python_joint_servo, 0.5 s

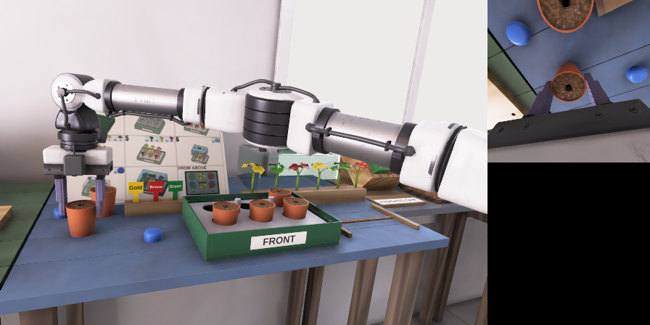R joints -37 96 -96 38 -81 92 -109, 640 575 53, -1 -1 -100, 5 -100 1, 55. Torso joints 569. Base. Camera -7 375 301, 96 -17 -21, -16 -98 8
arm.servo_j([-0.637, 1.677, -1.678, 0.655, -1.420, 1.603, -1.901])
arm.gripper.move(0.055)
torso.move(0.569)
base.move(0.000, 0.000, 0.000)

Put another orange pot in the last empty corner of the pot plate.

arm.servo_j([-0.390, 1.749, -1.635, 1.003, -1.383, 1.626, -1.797])
arm.gripper.move(0.045)
